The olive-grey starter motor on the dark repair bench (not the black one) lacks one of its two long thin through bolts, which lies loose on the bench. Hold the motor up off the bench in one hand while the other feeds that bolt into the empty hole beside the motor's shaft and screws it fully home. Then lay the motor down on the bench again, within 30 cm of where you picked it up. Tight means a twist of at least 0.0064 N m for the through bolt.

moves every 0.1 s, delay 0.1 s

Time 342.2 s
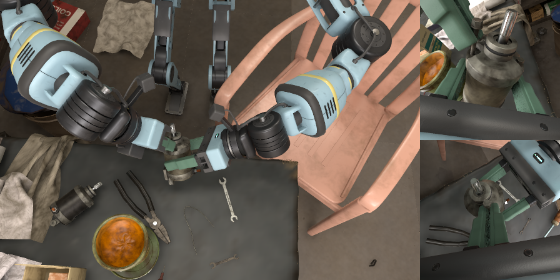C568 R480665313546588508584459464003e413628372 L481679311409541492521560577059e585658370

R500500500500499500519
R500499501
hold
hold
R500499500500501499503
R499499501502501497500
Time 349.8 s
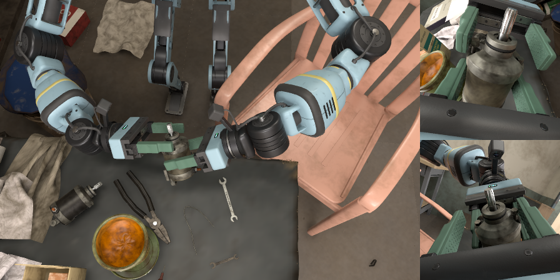C568 R482669319597478490479439423072e389686390 L481679311409541492521560577059e585658370

R541489495 L501498500
R532495502
R508503507
R477510507 L499498501
R459511505
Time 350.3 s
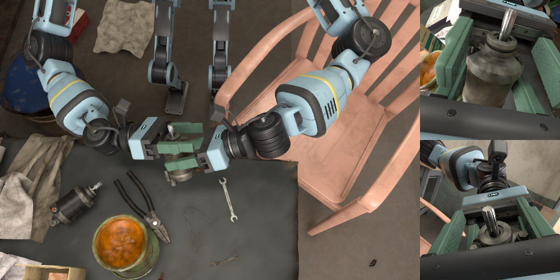C568 R493667319597478490479439423073e394685388 L481679312409541493521560577059e584658370

R467506501
R490497496
R521491493
R540489495e525492485 L501499501
R532495502
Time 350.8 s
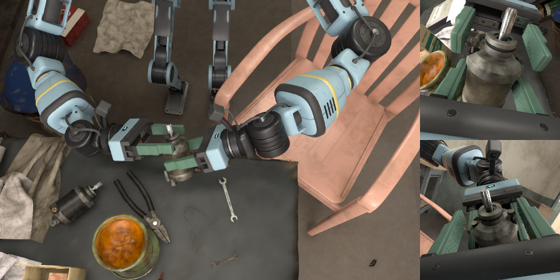C568 R489667318597478491479439423072e395684386 L481679311409541492521560577059e584658370

R508503507 L501498501
R478510508
R459510505
R466505500
R489497495
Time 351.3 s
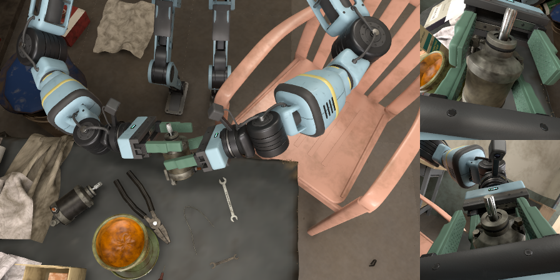C568 R483670320597479490479439423072e389686390 L481679312409541492521560577059e585658370

R521491493
R541489495
R533495502
R509503507 L501498500
R478509508e481504510
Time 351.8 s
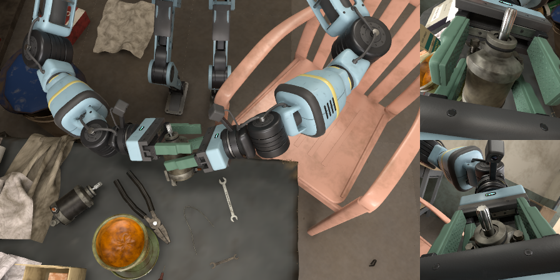C568 R494667318597478490479439423072e396685387 L481679311409541493521560577059e585658370

R459510505e471503514 L499498500
R466506500
R489497496
R521490493 L502497500
R541489495
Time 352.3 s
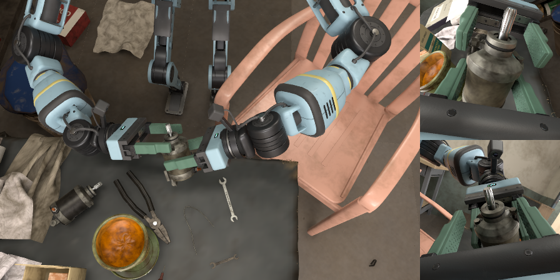C568 R483668318597478490479439423072e392685388 L481679311409541492520560577059e585658370

R532496501
R508504507
R478510508
R459510506 L499498500
R466505500
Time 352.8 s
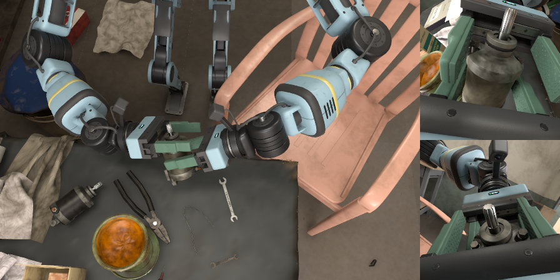C568 R491668319597478490479439423073e394686388 L481679312409541493521560577059e584658370

R485498496
R498496495
L501498500
R499499500e498496499
hold
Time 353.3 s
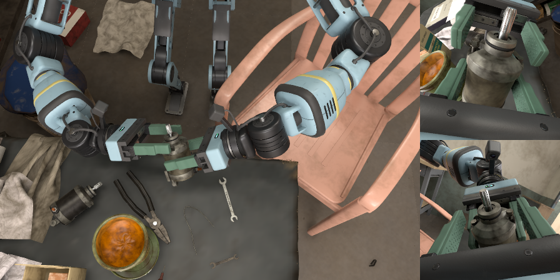C568 R482669318597478490479439423072e390685390 L481679311409541492521560577059e584658370

L500498501
R504500500 L500498501500500501500
R524495498 L498498501502504506500
R542492496500500501500 L496498502503508510500
R533496501 L497499501502506508500
